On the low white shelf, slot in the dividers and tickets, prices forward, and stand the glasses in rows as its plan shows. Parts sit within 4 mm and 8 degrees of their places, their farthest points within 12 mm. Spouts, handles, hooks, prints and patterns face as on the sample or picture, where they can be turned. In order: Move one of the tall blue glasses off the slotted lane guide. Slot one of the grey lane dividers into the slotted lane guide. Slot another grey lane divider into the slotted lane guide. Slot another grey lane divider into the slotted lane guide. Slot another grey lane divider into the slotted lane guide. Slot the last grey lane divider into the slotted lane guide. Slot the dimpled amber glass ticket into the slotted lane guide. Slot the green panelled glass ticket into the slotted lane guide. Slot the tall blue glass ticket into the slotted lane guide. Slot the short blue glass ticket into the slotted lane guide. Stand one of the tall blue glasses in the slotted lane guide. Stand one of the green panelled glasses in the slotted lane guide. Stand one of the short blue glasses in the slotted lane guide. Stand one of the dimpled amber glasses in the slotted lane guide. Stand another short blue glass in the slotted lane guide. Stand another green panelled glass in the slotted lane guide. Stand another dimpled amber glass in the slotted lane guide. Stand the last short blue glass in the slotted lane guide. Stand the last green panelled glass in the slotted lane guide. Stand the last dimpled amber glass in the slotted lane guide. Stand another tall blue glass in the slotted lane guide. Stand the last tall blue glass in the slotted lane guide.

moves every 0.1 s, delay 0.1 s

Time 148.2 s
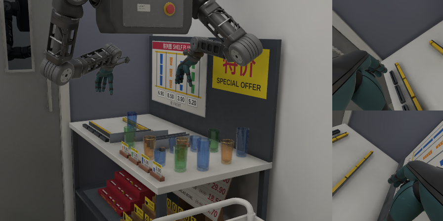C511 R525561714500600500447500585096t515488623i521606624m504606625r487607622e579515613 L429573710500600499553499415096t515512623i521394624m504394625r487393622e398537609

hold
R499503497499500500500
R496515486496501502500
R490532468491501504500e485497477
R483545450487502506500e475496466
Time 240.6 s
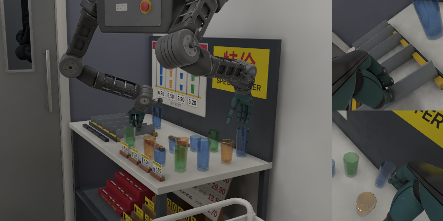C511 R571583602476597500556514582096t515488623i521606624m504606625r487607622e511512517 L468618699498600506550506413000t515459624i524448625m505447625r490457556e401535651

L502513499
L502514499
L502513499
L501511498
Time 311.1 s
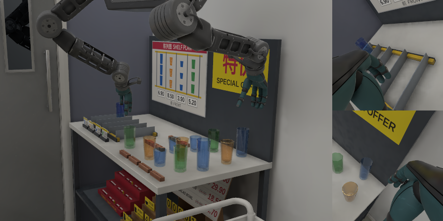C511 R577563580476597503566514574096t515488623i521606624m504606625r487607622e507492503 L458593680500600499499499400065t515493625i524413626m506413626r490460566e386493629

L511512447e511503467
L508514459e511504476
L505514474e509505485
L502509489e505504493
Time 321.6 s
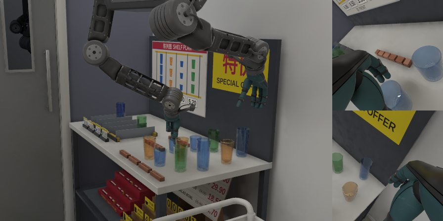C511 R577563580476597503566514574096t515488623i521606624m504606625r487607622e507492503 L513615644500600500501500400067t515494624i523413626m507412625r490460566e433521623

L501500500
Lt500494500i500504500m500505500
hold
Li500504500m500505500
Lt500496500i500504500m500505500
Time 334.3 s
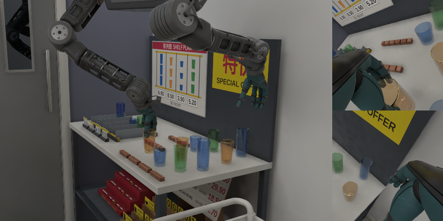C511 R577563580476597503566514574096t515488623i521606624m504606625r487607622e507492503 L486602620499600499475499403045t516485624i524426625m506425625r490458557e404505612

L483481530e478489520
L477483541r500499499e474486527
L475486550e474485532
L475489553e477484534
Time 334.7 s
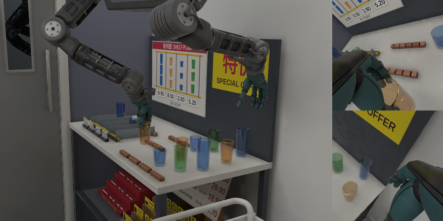C511 R577563580476597503566514574096t515488623i521606624m504606625r487607622e507492503 L479595633499600499475499403045t515485624i524426625m506425625r490457556e396501618

L476492554e480484535
L476494555e482484536
L478495556501500500500e485484537
L479496556e488484537
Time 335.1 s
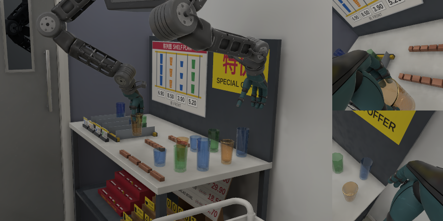C511 R577563580476597503566514574096t515488623i521606624m504606625r487607622e507492503 L469592654500600498475498403045t515485624i524426625m506425625r490457556e387495632

L481496556e491484536
L482496557501500501500e493484536
L483495558e495483536
L484496558e497483535
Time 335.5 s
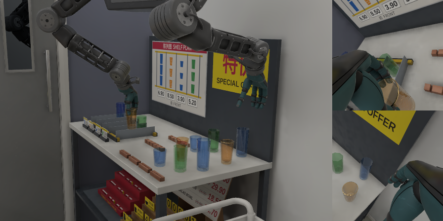C511 R577563580476597503566514574096t515488623i521606624m504606625r487607622e507492503 L462590677499600500475499403045t515485624i524426625m506425625r490457556e383488647

L485496558e499483533
L487495558e501484532
L488495558e503485530
L489496558e505488528
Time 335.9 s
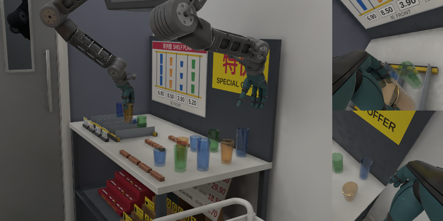C511 R577563580476597503566514574096t515488623i521606624m504606625r487607622e507492503 L456589700499600500475499403045t515485624i524426625m506425625r490457556e382481661

L490497559e507491526
L491499559e509495524
L492501559501500501500e512500522
L493505558
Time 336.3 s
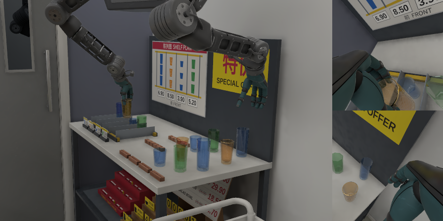C511 R577563580476597503566514574096t515488623i521606624m504606625r487607622e507492503 L452588723499600500475499403045t515485624i524426625m506425625r490457556e385478671

L495511557
L496517554
L497526544
L498532533
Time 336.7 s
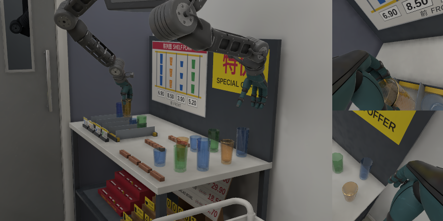C511 R577563580476597503566514574096t515488623i521606624m504606625r487607622e507492503 L449593746498600500475500403045t515485624i524426625m506425625r490457556e392483678

L499534517
L501529508
L500518501
L500507500
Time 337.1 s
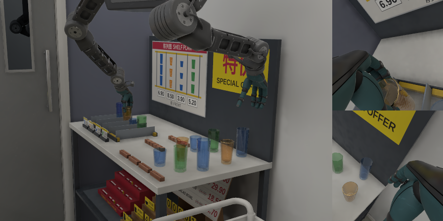C511 R577563580476597503566514574096t515488623i521606624m504606625r487607622e507492503 L449605753498600501475500403045t515485624i524426625m506425625r490457556e402494679

hold
hold
hold
L500503500t502482498m500510497
L500506500500499501500
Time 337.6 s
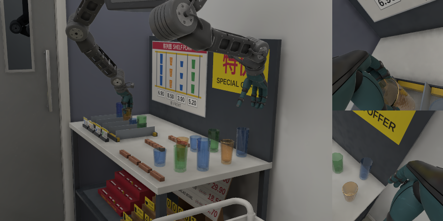C511 R577563580476597503566514574096t515488623i521606624m504606625r487607622e507492503 L449606753498600501475500403045t515485624i524426625m506425625r490457556e403495678

L500507500
L500507500t501486498i499507499m500507498
Lt500495500i500502500m500502500
Lt500501500i500499500m500499500
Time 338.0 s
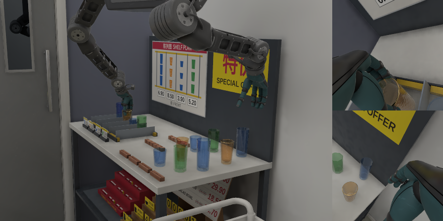C511 R577563580476597503566514574096t515488623i521606624m504606625r487607622e507492503 L449609753497600501476500403045t516486625i524426625m507426625r490457556e405497678

Lt500503500i500497500m500497500
Lt500505500i500495500m500495500
Lt499507500i500490500m500490500r500502504
Lt499504500i500492500m500492500r500501505
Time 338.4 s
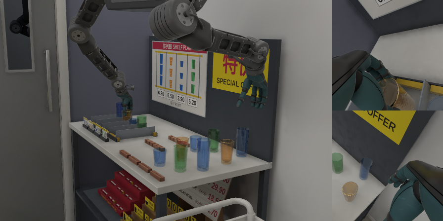C511 R577563580476597503566514574096t515488623i521606624m504606625r487607622e507492503 L449609753497600501476500403051t516489625i524423625m507422625r490457556e405497678

Lt500501500m500496500r500501505
Lt500499500r500501506
hold
Lt500499500r500501504
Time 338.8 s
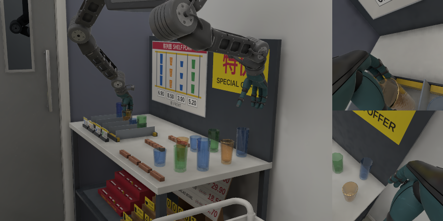C511 R577563580476597503566514574096t515488623i521606624m504606625r487607622e507492503 L449609753497600501476500403062t515492625i524415625m507415625r490459562e405497678

hold
hold
L501490499
L503480496t500503500i500497500m500497500
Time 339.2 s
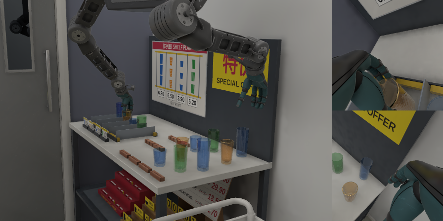C511 R577563580476597503566514574096t515488623i521606624m504606625r487607622e507492503 L449609753497600501476500403062t515492625i524415625m507415625r490460566e405497678

L510475487
L520479475e485488496
L531486463e490496491
L536490458e495504487
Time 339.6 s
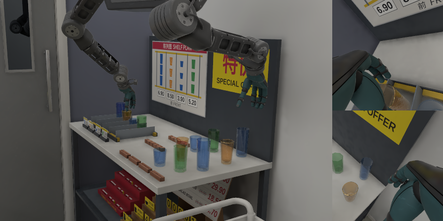C511 R577563580476597503566514574096t515488623i521606624m504606625r487607622e507492503 L455600746497600501476500403067t515494625i524412625m507412625r490460566e399493677

L539495453e499512483
L540498452500501499500e503515482
L540500452e507518482
L540501453
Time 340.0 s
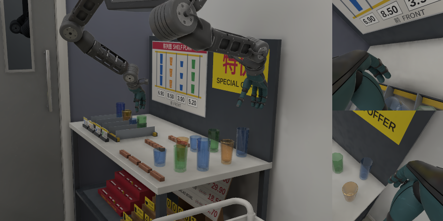C511 R577563580476597503566514574096t515488623i521606624m504606625r487607622e507492503 L470598728498600501475500403067t515494625i524412625m507412625r490460566e398496671

L540502453
L539502453
L539503452499500499500
L539503453e520522479
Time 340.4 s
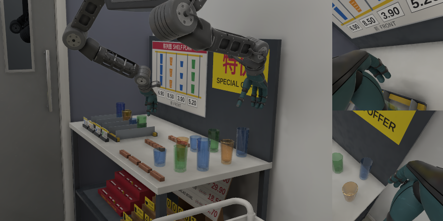C511 R577563580476597503566514574096t515488623i521606624m504606625r487607622e507492503 L486599709498600501475500403067t515494625i524412625m507412625r490460566e403505662

L540503453e522521480
L540502453e525520478
L540501453e527519476
L539502452e528518475
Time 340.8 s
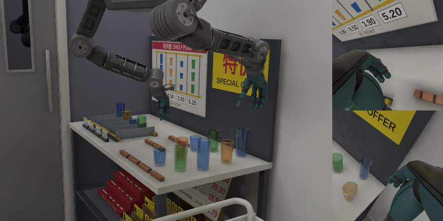C511 R577563580476597503566514574096t515488623i521606624m504606625r487607622e507492503 L502600690499600500475500403067t515494625i524412625m507412625r490460566e412513654

L539503453e530517475
L539503453e531515475
L540504453e533512475
L539505453499500499500e535510475
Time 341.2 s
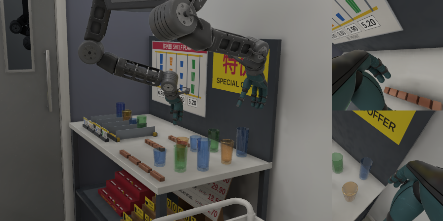C511 R577563580476597503566514574096t515488623i521606624m504606625r487607622e507492503 L518601672499600500475500403067t515494625i524412625m507412625r490460566e424520644

L539508453e536508476
L536510457
L528513466
L518514478
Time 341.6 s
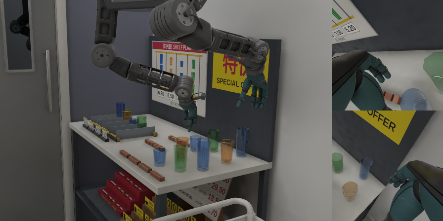C511 R577563580476597503566514574096t515488623i521606624m504606625r487607622e507492503 L533604654499600500475500403067t515494625i524412625m507412625r490460566e439524634

L508510490500501500500
L503504497
hold
hold
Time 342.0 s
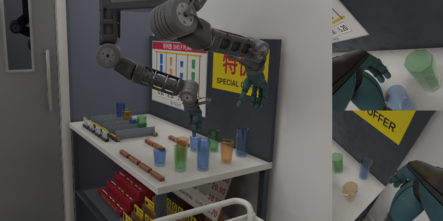C511 R577563580476597503566514574096t515488623i521606624m504606625r487607622e507492503 L536607650499600500474500403067t515494625i524412625m507412625r490460566e445524631

hold
L500508500500499499500
L500516500
L500520501
L500517501
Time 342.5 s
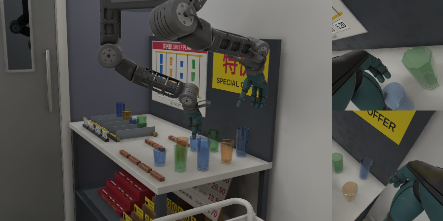C511 R577563580476597503566514574096t515488623i521606624m504606625r487607622e507492503 L536611650500600500475500403067t515494625i524412625m507412625r490460566e446524631

L500511501
hold
hold
Lt500496500i500505500m500505500
hold
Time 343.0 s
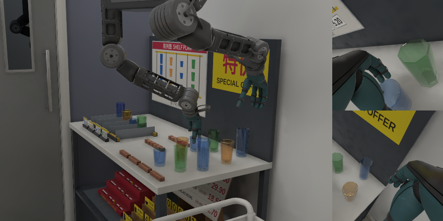C511 R577563580476597503566514574096t515488623i521606624m504606625r487607622e507492503 L536615650500600500475500403067t515494625i524412625m507412625r490460566e449524631

Li500505500m500505500
Lt500497500i500505500m500505500
Lt500497500i500505500m500505500
Lt500497500i500505500m500505500
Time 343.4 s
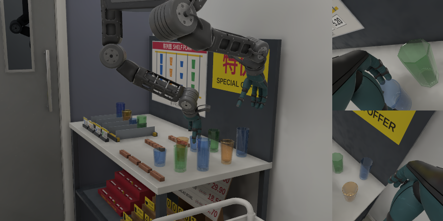C511 R577563580476597503566514574096t515488623i521606624m504606625r487607622e507492503 L536615650500600500475500403057t515490625i524418625m507418625r490460566e449524631

Lt500497500i500505500m500505500
Lt500496500i500505500m500505500
Lt500496500i500505500m500505500
Lt500499500i500501500m500501500
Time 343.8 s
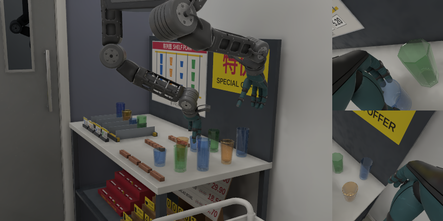C511 R577563580476597503566514574096t515488623i521606624m504606625r487607622e507492503 L536615650500600500475500403048t515488625i524425626m507425626r490460566e449524631

Lt500492499i499503499m500503499r500500499
Lt501485498i499506499m500506498r500500497
L500499500t501481497i499508498m499508497
L500492500t501483497r500500497
L500485500t501481497i499510498m500510497r500500497
L500482500
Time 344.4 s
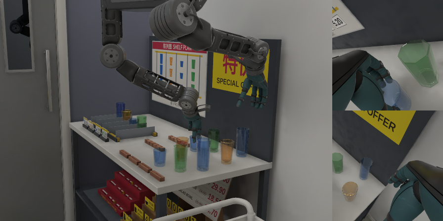C511 R577563580476597503566514574096t515488623i521606624m504606625r487607622e507492503 L536614650500600500475500403045t515486624i524426625m506426625r490460563e448524631

L500483500r500500497
L500489500
L500495500r500499497
hold
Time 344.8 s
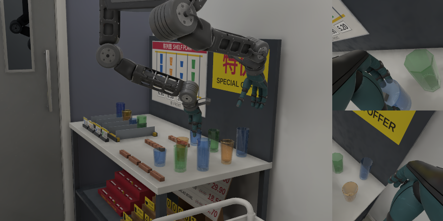C511 R577563580476597503566514574096t515488623i521606624m504606625r487607622e507492503 L536608650500600500475500403045t515486624i524426625m507426625r490460559e445524630

hold
Lr500499498
hold
L498495502
L495485505e489499505
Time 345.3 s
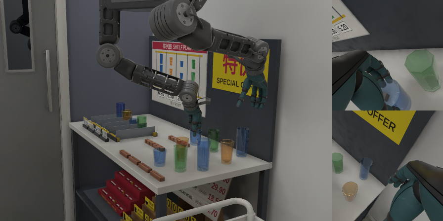C511 R577563580476597503566514574096t515488623i521606624m504606625r487607622e507492503 L536608650500600500475500403045t515486624i524426625m507426625r490458556e445524630

L485478512500499500500e478498509
L474475522500498500500
L464477531500498500500
L460480535500497500500
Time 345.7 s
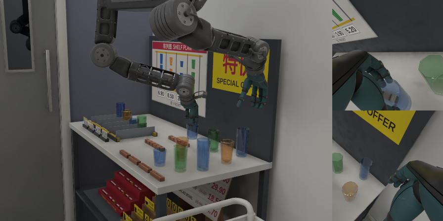C511 R577563580476597503566514574096t515488623i521606624m504606625r487607622e507492503 L531600654501600500476500403045t515486624i524426625m507426625r490458556e437523633

L458484537500497500500
L457487538500497500500e461487520
L456490538500497500500e462484522
L457491538500497500500e464482521
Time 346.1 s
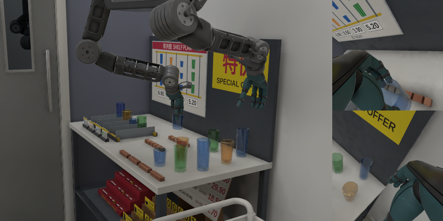C511 R577563580476597503566514574096t515488623i521606624m504606625r487607622e507492503 L514593668501600499480499402045t515486624i524426625m507426625r490458556e421519639

L457492537500497500500e465480519
L457492538500497500500e466478520
L456492539500497500500e468476520
L456492539501497500500e470473520
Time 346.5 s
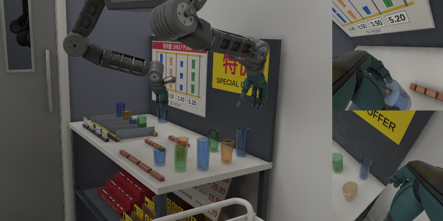C511 R577563580476597503566514574096t515488623i521606624m504606625r487607622e507492503 L497590683501600499484499401045t515486624i524426625m507426625r490458556e407511648

L456493538501497500500e471472520
L456493537500497500500e473470520
L456494538500497500500e476470520
L456497538500497500500e480470519
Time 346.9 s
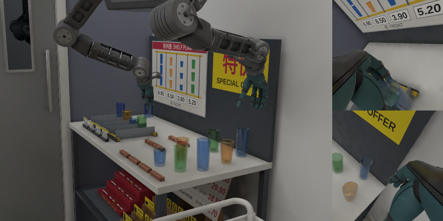C511 R577563580476597503566514574096t515488623i521606624m504606625r487607622e507492503 L479587698501600499488499401045t515486624i524426625m507426625r490458556e395500655

L456503538500497501500e484473517
L457508537500497500500e488478514
L460516536500497500500e494487510
L463525532500497500500e500498505
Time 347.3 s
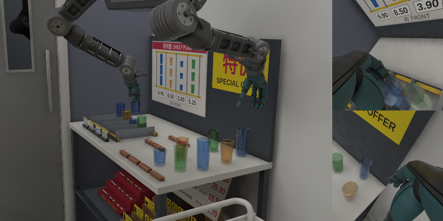C511 R577563580476597503566514574096t515488623i521606624m504606625r487607622e507492503 L462588713501600499492499400045t515486624i524426625m507426625r490458556e388489662

L470535526e508511499
L478544519e516523494
L487546511500499500500e521528491
L495539505e521526491
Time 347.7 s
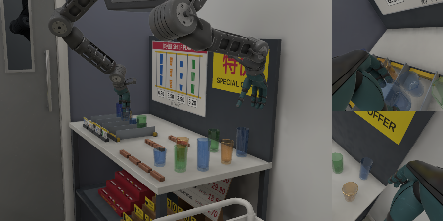C511 R577563580476597503566514574096t515488623i521606624m504606625r487607622e507492503 L449601725502600499495499400045t515486624i524426625m507426625r490458556e390492663

L498525501e515518494
L500511500e507509497
Le501502499
L500500500
